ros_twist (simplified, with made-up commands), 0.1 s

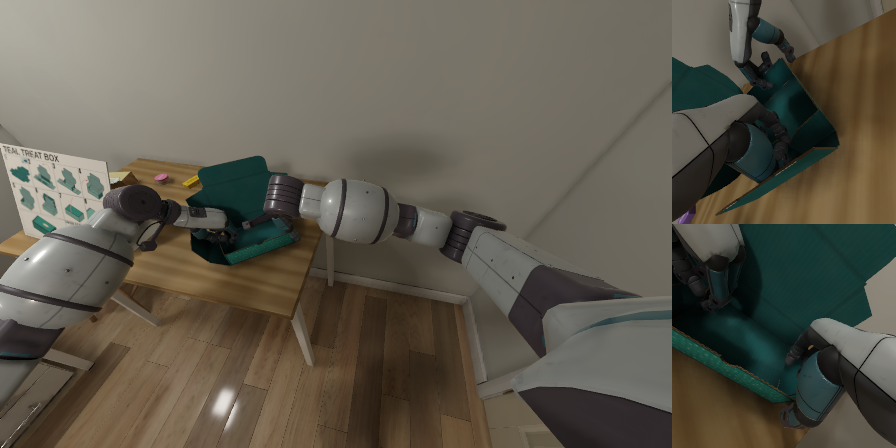R 721 -86 43, 0 -11 -99, 100 2 -1, 42, tips 2 17 151, 22 103 153, 8 56 95. L 777 116 33, 22 2 -98, -8 100 0, 0, tips 27 -69 137, 34 -87 154, 8 -55 92. Base. Head -24 46. Camera 204 -33 585, 64 -28 -72, -40 -91 0

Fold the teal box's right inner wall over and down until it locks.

right_twist: {linear: {x: -0.008, y: 0.002, z: -0.021}, angular: {x: -0.08, y: 0.02, z: -0.07}}
right_gripper: {position: 0.042}
right_thumb: {thumb_x: 0.000, thumb_y: 0.000, thumb_z: 0.000}
right_index: {index_x: 0.000, index_y: 0.000, index_z: 0.000}
right_middle: {middle_x: 0.000, middle_y: 0.000, middle_z: 0.000}
left_twist: {linear: {x: 0.000, y: 0.000, z: 0.000}, angular: {x: 0.00, y: 0.00, z: 0.00}}
left_gripper: {position: 0.000}
left_thumb: {thumb_x: 0.000, thumb_y: 0.000, thumb_z: 0.000}
left_index: {index_x: 0.000, index_y: 0.000, index_z: 0.000}
left_middle: {middle_x: 0.000, middle_y: 0.000, middle_z: 0.000}
cmd_vel: {linear: {x: 0.000, y: 0.000}, angular: {z: 0.00}}
head: {pan: 0.00, tilt: 0.00}
